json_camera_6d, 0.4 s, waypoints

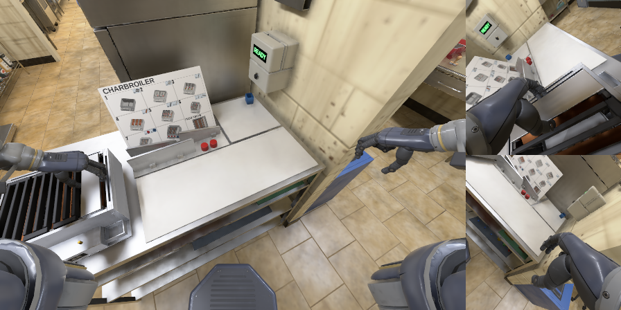R 400 18 504, 0 61 79, -65 -60 47, 58, tips 15 11 125, 24 83 125, 6 84 125, -10 40 66, -21 39 59. L -471 84 585, 2 61 79, -89 37 -26, 52, tips 17 -11 124, 25 -78 125, 7 -78 125, -10 -43 57, -22 -42 52. Base. Head 0 52. Camera 646, 0 -61 -79
{"right": {"position": [0.400, 0.018, 0.504], "rotation": [-0.763, 0.510, -0.397, -0.647, -0.604, 0.466], "gripper": 0.058, "thumb": [0.015, 0.011, 0.125], "index": [0.024, 0.083, 0.125], "middle": [0.006, 0.084, 0.125], "ring": [-0.010, 0.040, 0.066], "little": [-0.021, 0.039, 0.059]}, "left": {"position": [-0.471, 0.084, 0.585], "rotation": [0.450, 0.703, -0.551, -0.893, 0.368, -0.260], "gripper": 0.052, "thumb": [0.017, -0.011, 0.124], "index": [0.025, -0.078, 0.125], "middle": [0.007, -0.078, 0.125], "ring": [-0.010, -0.043, 0.057], "little": [-0.022, -0.042, 0.052]}, "base": [0.000, 0.000, 0.000], "head": [0.000, 0.908]}

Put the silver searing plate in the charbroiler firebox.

{"right": {"position": [0.401, 0.019, 0.504], "rotation": [-0.763, 0.510, -0.397, -0.646, -0.604, 0.466], "gripper": 0.058, "thumb": [0.015, 0.011, 0.124], "index": [0.024, 0.083, 0.125], "middle": [0.006, 0.083, 0.125], "ring": [-0.010, 0.040, 0.066], "little": [-0.021, 0.039, 0.059]}, "left": {"position": [-0.469, 0.084, 0.585], "rotation": [0.446, 0.704, -0.552, -0.895, 0.367, -0.255], "gripper": 0.077, "thumb": [0.015, -0.006, 0.124], "index": [0.022, -0.098, 0.124], "middle": [0.005, -0.099, 0.125], "ring": [-0.010, -0.039, 0.065], "little": [-0.021, -0.039, 0.059]}, "base": [0.000, 0.000, 0.000], "head": [-0.001, 0.907]}
